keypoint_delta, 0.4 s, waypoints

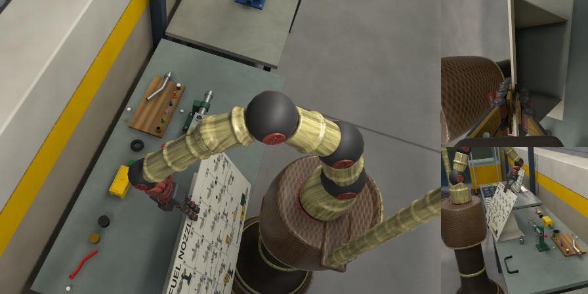R 25 1212 377, 51 85 -11, -83 52 18, 2. Base. Camera 1556, 8 89 45, 100 -9 0

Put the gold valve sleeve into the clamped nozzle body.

R498505501528482493472518504 B500500500
